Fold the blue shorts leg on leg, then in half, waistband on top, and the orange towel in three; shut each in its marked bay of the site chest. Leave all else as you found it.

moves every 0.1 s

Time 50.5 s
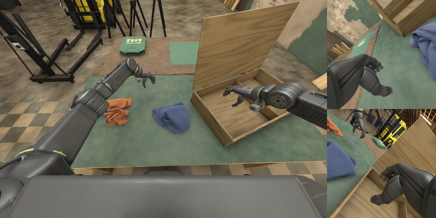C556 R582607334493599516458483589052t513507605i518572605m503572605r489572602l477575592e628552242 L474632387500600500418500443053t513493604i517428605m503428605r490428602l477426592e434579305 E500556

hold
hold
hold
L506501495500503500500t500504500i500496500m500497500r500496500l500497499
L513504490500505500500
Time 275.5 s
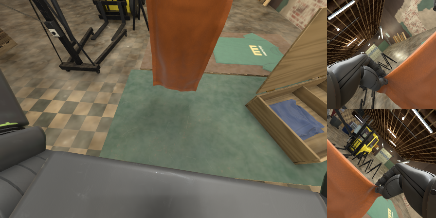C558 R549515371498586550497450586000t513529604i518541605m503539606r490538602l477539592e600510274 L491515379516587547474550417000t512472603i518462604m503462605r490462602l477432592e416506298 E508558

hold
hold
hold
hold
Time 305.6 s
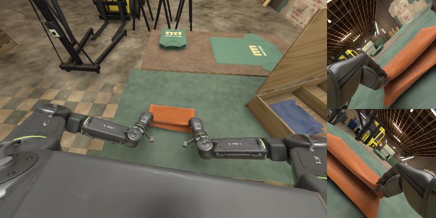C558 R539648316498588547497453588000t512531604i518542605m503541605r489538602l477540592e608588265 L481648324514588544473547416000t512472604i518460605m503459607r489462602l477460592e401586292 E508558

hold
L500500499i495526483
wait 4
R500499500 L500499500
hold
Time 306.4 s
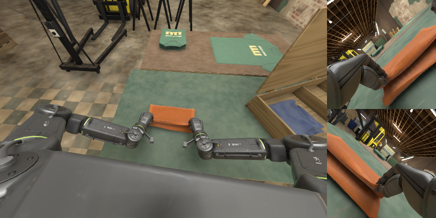C558 R539648316498588547497453588000t512531604i518542605m503541605r489538602l477540592e608588264 L481648324514588545473547416000t512472604i518460605m503458607r489462602l477460592e401587291 E508558

hold
hold
R499503497503500500500 L499503497502500499500
R499506495505500500500e498510491 L499505495504500498500e499510492
R499508493507500500500e497514488 L499508493506500498500e499514488
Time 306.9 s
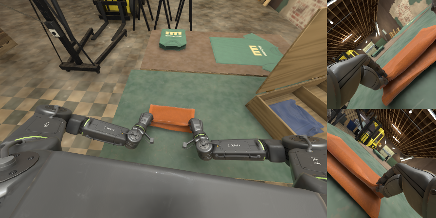C558 R539649316498587549497451587000t512531604i518542605m503541605r489538602l477540592e608590263 L481649324515587546473549417000t512472604i518460605m503458607r489462602l477460592e401588290 E508558

R500507493507500500500e498514487 L499507493507500498500e500514487
hold
R500502497 L500502497
hold
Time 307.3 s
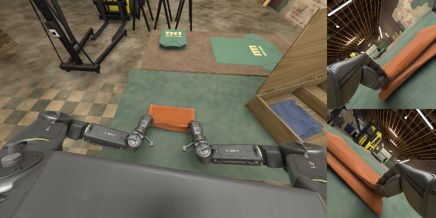C558 R539651314498584554497446584000t512531604i518542605m503541605r489538602l477540592e607593260 L481651322517584552474554420000t512472604i518460605m503458607r489462602l477460592e401591287 E508558

hold
hold
Rt508543470i497474484 Lt508456471
Rt506533481i498483491m501494496r500505501l498504501 Lt506464481i497517490m501509493r499495501l499496501
Rt502509496i500504499m500507499r498515502l498512501 Lt502487496i499498499m500494498r500489501l498489501
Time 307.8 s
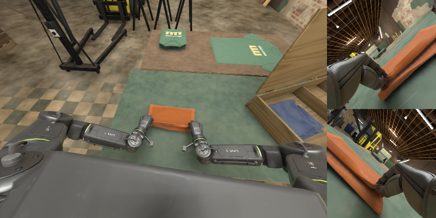C558 R539651314498584554497446584000t512532604i518542605m504542605r489541603l476542593e607593260 L481651322517584552474554420001t511471604i518459605m502457607r489460602l476458592e401591287 E508558

Rt501490500i500513499m500516500r499517501l499517500 Lt501507501i500484501m501484500r499484501l500481500
Rt501487501i499517500m499515500r500515499l501515499 Lt501511501i499483500m501486499r500484501l501483500
Rt500484501i499515499m500513500r501509499 Lt501514501i499484499m501487499r501490499l502490499
Rt500492500i500507500m500505500r501505499l501505499 Lt500507500i500493499m500495499r501494499l501496499
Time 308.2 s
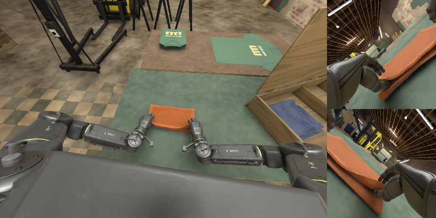C558 R539651314498584554497446584028t513519604i517560605m503559605r489558603l476559592e607593260 L481651322517584552474554420028t512480605i517440605m504441605r489443602l477440592e401591287 E508558

Rt500498500i500501500 Lt500502500i500499500m500499500
Ri500498501m500499501 Lt500499500l500499500
Rt500501501
Ri500499500
Rt500501500
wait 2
R499499497t500495500i500505500m500505500r500505500l500506500 L499500497t500505500i500495500m500495500r500495500l500495500
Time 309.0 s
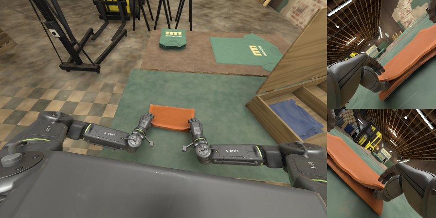C558 R539651314498584554497446584027t513520604i517559605m503559606r489560602l477561592e607593260 L481651322517584552474554420027t512480604i517441605m503441605r490441602l477439592e401591287 E508558

R499499493e501503493 L499499493499500500500e497503493
R498499489498500500500e502505489 L498499489498500501500e495504490
R498499485497500500500e503505486 L498498485498500501500r500498500e494504488
R498498483496500500500e503504487 L498498483497500501500e494503489
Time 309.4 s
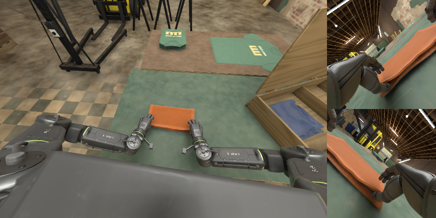C558 R538651310498585552497448585036t513515604i517564605m503564606r489564602l477566592e608595257 L480651318516585550474552419036t512485604i517436605m503436605r489436602l477434592e399593284 E508558

R498497483496500500500e503503488 L498497483496500501500e493502490
R498497483495500500500e504502489 L497497483495500502500e493502490
R498495485494500500500e504502490 L498495484494500502500e493500491
R498493488490500500500e504500491 L498493488490500503500e493498492
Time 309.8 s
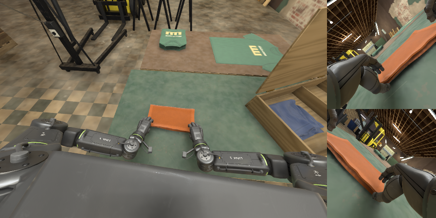C558 R537650305498589546497454589036t513515604i517564605m503564606r489564602l477566592e609595253 L480650313514589544473546416037t512485604i517436605m503436605r489435602l477434592e397593281 E508558

R498491491487500499500e505498492 L499491491487500504500e493496495
R499490494487500499500e504497495 L500490495487500504500e495495499
R499491497489500500500e503497498 L500491497490500503500
R499494498493500500500e502498499 L500494498494500502500
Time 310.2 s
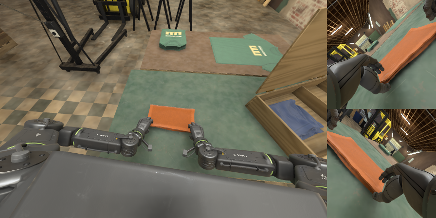C558 R537647303499595533497467594037t513515604i517564605m503564606r489564602l477566592e610595251 L479647311510595531471532410037t512485604i517436605m503436605r489435602l477434592e395592280 E508558

hold
hold
hold
R498499502499499500500t500498500i500502500m500502500r500502500l500502500 L503499502499499500500t500503500i500498500m500498500r500498500l500498500
R496500504497497500500t500496500i500504500m500504500r500504500l500503500 L506499505497498501500t500504500i500496500m500496500r500496500l500496500
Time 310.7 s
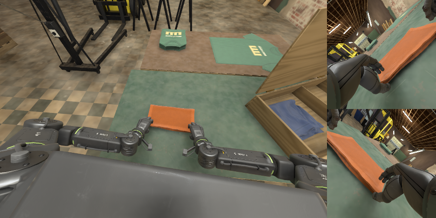C558 R537647303499595531497469595037t513515604i517564605m503565606r489565602l477567592e611595251 L480647311510595529471531409037t512486604i518436605m503436605r489435602l477434592e395591280 E508558

R494500508494495499500 L509500508494497502500r500497500
R492501511493494499500 L511501511493496502500
R492501512492494499500 L512501513492495502500
R492502512491494500500 L512502513492495502500
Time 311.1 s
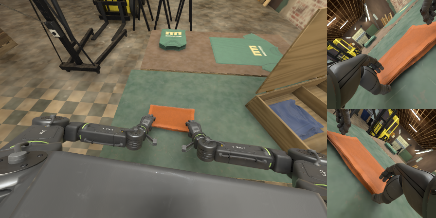C558 R534647306498597523490477597044t513511605i517567605m503568606r489568602l477569592e610593255 L483647314506597522475523406044t512489604i518432605m503432605r489432602l477430592e400593284 E508558

R493504512491494499500 L511504513492495502500
R493507512492495499500 L510507513492496502500
R495510509494496499500 L507511510493498502500
R497513505495497500500 L504513507495499501500
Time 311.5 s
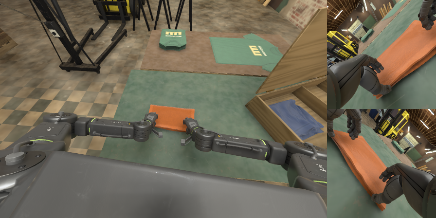C558 R532650310498599513484487598044t513511605i517567605m503568606r489568602l477569592e608592260 L486650318503599512479513403044t512489604i518432605m503432605r489432602l477430592e405595288 E508558

R499513502 L502513503
R500511500 L501511500
L500507499
R500503499
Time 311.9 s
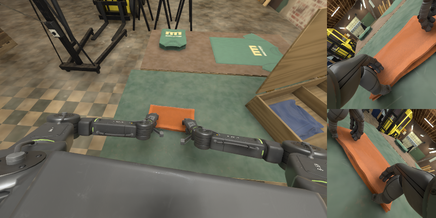C558 R532654310498599510482489598044t513511605i517567605m503568606r489568602l477569592e607593260 L487654319503599510479511403044t512489604i518432605m503432605r489432602l477430592e406596288 E508558

hold
hold
hold
R500502499 L500502499
R500504499 L500504499e502500503
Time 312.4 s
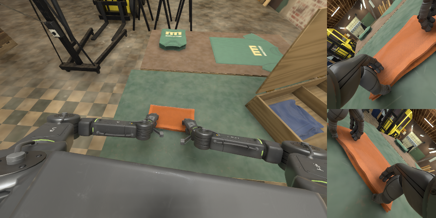C558 R532654310498599511482489598044t513511605i517567605m503568606r489568602l477569592e607593260 L487654319503599510479511403044t512489604i518432605m503432605r489432602l477430592e406596288 E508558

R500506499 L500506499
R500506499 L500506500
R500505499 L500505499
Rm500499500
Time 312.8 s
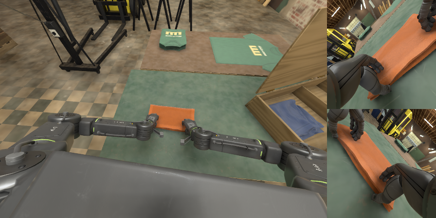C558 R532656311498599511482489598044t513511605i517568605m503568605r489568602l477569592e607594260 L487656320503599511479511403045t512489604i517432605m503432605r489432602l477430592e407596289 E508558

hold
Rm500499500 L500502500499500501500t501500500m500501500
hold
Rm500499500 Li501501500
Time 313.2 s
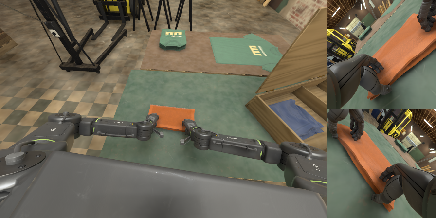C558 R532656311498599511482488598045t513511604i517568605m503568605r489568602l477569592e607594260 L487656320502599511479511403045t513489604i517432605m503432605r489432602l477430592e407596289 E508558

Rt500502500i500498500m500498500r501498500l500497500 Lt500498500i500502500m500502500r500501500l500502500
Rt500505500i500495500m500495500r500495500l500494500 Lt500495500i500505500m500505500r500505500l500505500
Ll500505500
Rt500505500r500495500l500494500 Lt500495500i500505500r500505500l500505500
Rt500504500i500495500m500496500r500495500l500494500 Lt500496500i500505500m500504500r500505500l500505500
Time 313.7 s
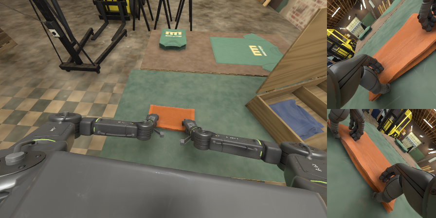C558 R532656311497599511482488598038t513515605i517566605m503566605r489564602l476563592e606594260 L487656320502599511479511403039t513486604i517435605m503435605r489436602l476436592e407596289 E508558

Rt500504500m500496500r500495500l500494500 L499503498t500496500m500504500r500505500l500505500
Rt500504500i500495500m500496500r500495500l500495500 Lt500496500i500505500m500504500r500505500l500505500
Rt500504500i500495500m500496501r500494500l501495500 Lt500496500i500505500m500504501r500505500l501505500
Rt500504500i500495500m500496501r500494500l501495500 Lt499495500i500505500r500505500l501505500
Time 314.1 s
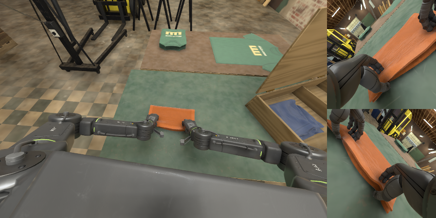C558 R531656311497599511482488598031t513519605i517563605m503563605r489560603l477556592e606594260 L487656320502599511479511403034t513483605i517436606m503437605r489441602l477442592e407596289 E508558

Rt499505500i500494500m500495500r500494500l500495500 Lt499495500i500506500m500505500r500505500l500505500
Rt499505500i500494500m500494500r500494499l500495500 L499503498t499495500i500506500m500506500r500506500l500505500
Rt499505500i500493500m500494500r500493499l500495500 Lt500494500i500507500r500506500l500505500
Rt500505500i500493500m500495500r500494499l500495500 Lt500494500i500508500m500505500r500506500l500505500
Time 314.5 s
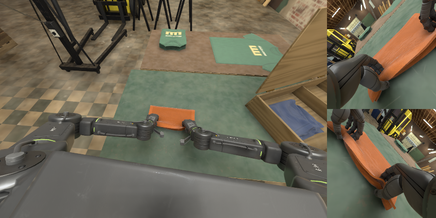C558 R531655311497599512482488598023t513524605i517560606m503559606r489554602l477550592e606594260 L487655320502599511479511403027t513479605i517439606m503440606r489447603l477448592e407596289 E508558

Rt500506500i500492500m500494500r500494500l500495500 Lt500494499i500508499m500501499r500506499l500505500
Rt500506500i500491499m500494500r500495500l500495500 Lt499493499i500504499r500507499l500505500
Rt500506500i500496499m500494500r500494500l500495500 Lt499493499r500506499l500505500
Rt500507499m500494499r501493499l500495500 Lr500506500l500505500
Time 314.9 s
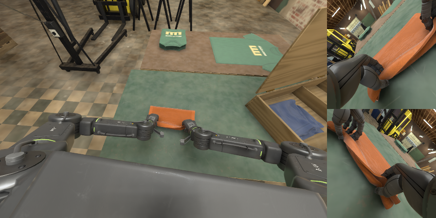C558 R531655311497599512482488598015t513528605i518556606m503555606r489549603l476544592e607594260 L487655320502599511479511403022t513475605i517441606m503441604r489452603l476454592e407596289 E508558

Rt500508499m500499499r501493499 Lm500499501r501502499l500505500
Rt500508499r501493499 Lt501484495i500511498m500503500r501495499l500493500
Rr500498499 Lt504467484i500521493m501508498l501489500
Rt501518493i500489497m500494499r500501499l500509500 Lt507456470i499529488m501513496r500497500
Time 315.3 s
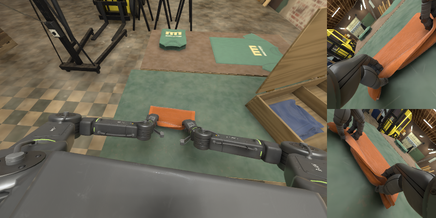C558 R531655311497599512482488598012t513531606i518557606m503555605r489547604l476540592e607594260 L487655320502599511479511403014t514468604i518442606m503441605r490449602l476451592e407596289 E508558

Rt504534481i499479493m501489497 Lt506461472r500505498
Rt507544466i499471487m501484494 Ll500499500
Rr501495497 Li498528488m500512496r501506498
Rt507540468r501492497 Ll500501500
